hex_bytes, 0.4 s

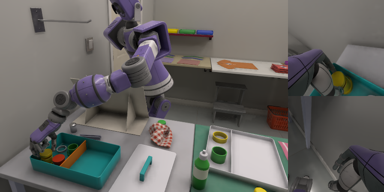R -224 704 1271, 40 91 4, -91 40 -8, 30, tips 15 24 124, 21 69 126, 4 69 125, -12 70 122. L -375 505 598, 1 100 0, 74 -1 67, 24, tips 14 -20 124, 14 -73 125, 6 -45 63, -10 -43 55. Base. Camera 1388, 1 40 92, 100 -2 0

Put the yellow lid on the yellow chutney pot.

800800800800800800AFF8008008008008008008008008008008008008057FF873800800800E87800800800800800800800800800800800800800800800
